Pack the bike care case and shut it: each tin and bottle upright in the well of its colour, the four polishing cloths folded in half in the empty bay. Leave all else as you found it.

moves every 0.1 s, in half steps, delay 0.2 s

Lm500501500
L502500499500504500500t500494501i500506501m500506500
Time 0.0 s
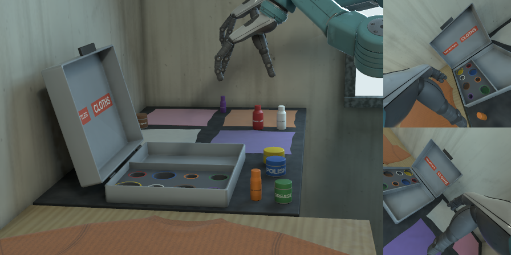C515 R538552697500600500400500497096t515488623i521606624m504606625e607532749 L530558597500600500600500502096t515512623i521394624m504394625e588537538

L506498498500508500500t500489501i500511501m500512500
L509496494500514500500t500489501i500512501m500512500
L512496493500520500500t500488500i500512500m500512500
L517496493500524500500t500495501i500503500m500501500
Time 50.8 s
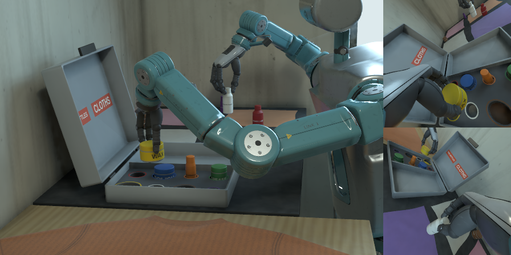C515 R526590715500600501408501461014t515529625i522559626m504558625e596570772 L473600607499600500536500407051t515491624i521424625m504425626e531592555

hold
L488502498
L475506497
R498500501 L461514499499500498500
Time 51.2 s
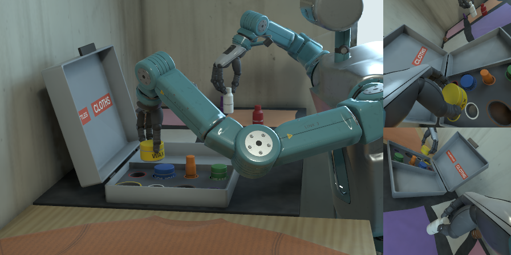C515 R527590715500600500408501461014t515529625i522559626m504558625e596570772 L473600606500600500536500407051t515491624i521424625m504425626e531591555

L449518497
L441528498
L443538497
L462544498
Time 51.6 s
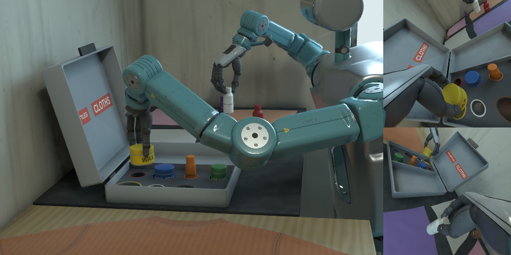C515 R526590715500600500408501461014t515529625i522559626m504558625e596570772 L464603606501600500536500407051t515491624i521424625m504425626e528586562

Rt502514496i499490497m501497499 L484546498
L496536500
L499524498
L500512500
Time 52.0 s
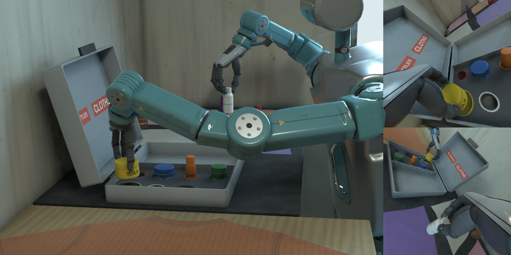C515 R526590715500600500408501461014t515530625i521559626m504559625e596570772 L457613605501600500536500407051t515491624i521424625m504425626e528587565

hold
hold
hold
L500506500
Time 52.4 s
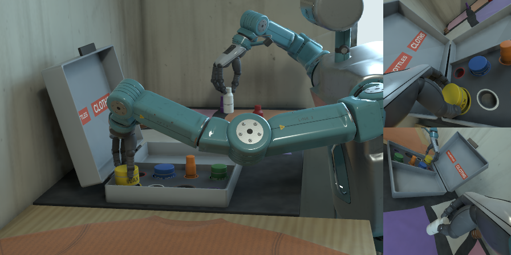C515 R526590715500600500408501461014t515530624i521559626m504559625e596570772 L457615605500600500537500407051t515491624i521424625m504425626e528588565

L499512498
L499516498t502486499
L500516500
L501514502
L500514500
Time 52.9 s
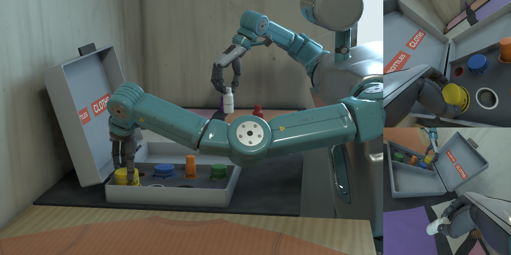C515 R526590715500600500408501461014t515530624i521559626m504559625e596570772 L457618605500600500537500407051t515491624i521424625m504425626e528590564

L500514500
L500512500t500490499i500506499m500503499
L500508500t500497500i500502500m500501500
L499506498t500501500i500499500m500499500
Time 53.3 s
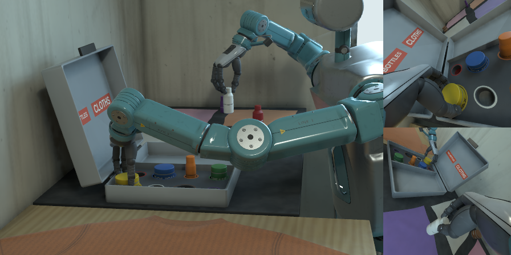C515 R526590715500600500408501461014t515530624i521559626m504559625e596570772 L457621605500600500536500407051t516491624i521424625m504425626e529592564

Lt500501500i500498500m500498500
Lt500501500i500498500m500497500
Lt500502500i500498500m500496500
Lt500503500i500497500m500495501
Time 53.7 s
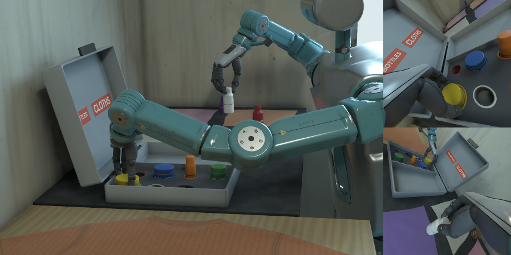C515 R526590715500600500408501461014t515530624i521559626m504559625e596570772 L457621605500600500536501407054t516493624i521423626m505424625e529592564

Lt500502500m500495501
Lt500499500m499495501
Lt500498500
Lm499496500
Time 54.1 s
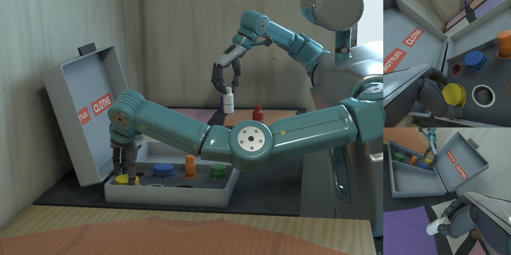C515 R526590715500600500408501461014t515530624i521559626m504559625e596570772 L457621605500600500536500407059t516495624i521420626m505421626e529592564

L501504497
L502504495t500499500
hold
Li499501500
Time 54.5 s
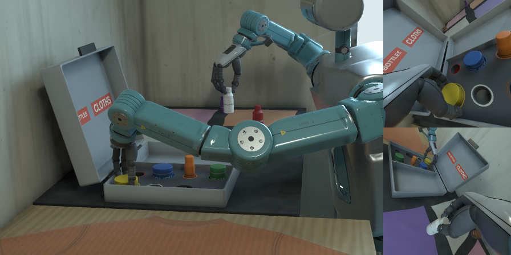C515 R526590715500600500408501461014t515530624i521559626m504559625e596570772 L457621605500600500536500407060t516493624i521418626m504418626e529592564

Lm500501500
hold
Li500502500m500502500
Li500503500
L499502498m500503500
L499494498
L500482500m500503500
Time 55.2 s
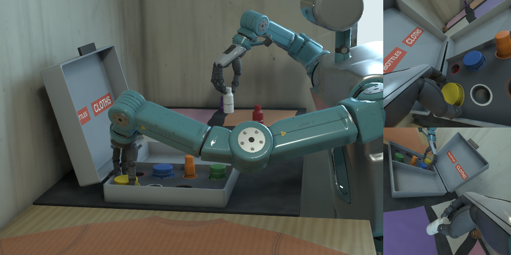C515 R526590715500600500408501461014t515530624i521559626m504559625e596570772 L458621605500600500536500407060t516493624i521418626m504418626e529592564

L502464499i500503499
L502448499m500502500
L503432497i500498500m500500499
L507424491t499499500i500495501m500496500
